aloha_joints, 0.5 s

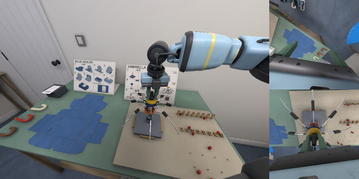R joints 141 35 -108 99 -68 85 68, 498 -172 1070, 0 0 -100, -16 -99 0, 25. L joints 17 122 36 87 124 -115 17, 371 466 1292, 0 0 -100, 0 100 0, 110. Torso joints 432. Base. Head -12 36. Camera 186 -18 1358, 79 -17 -59, -21 -98 0
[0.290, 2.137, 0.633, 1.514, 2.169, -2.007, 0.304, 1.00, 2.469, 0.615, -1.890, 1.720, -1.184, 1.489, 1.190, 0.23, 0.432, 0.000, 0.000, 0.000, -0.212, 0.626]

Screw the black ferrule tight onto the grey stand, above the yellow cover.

[0.291, 2.139, 0.634, 1.510, 2.170, -2.010, 0.303, 1.00, 2.587, 0.571, -2.049, 1.718, -1.092, 1.396, 2.327, 0.00, 0.431, 0.000, 0.000, 0.000, -0.212, 0.625]
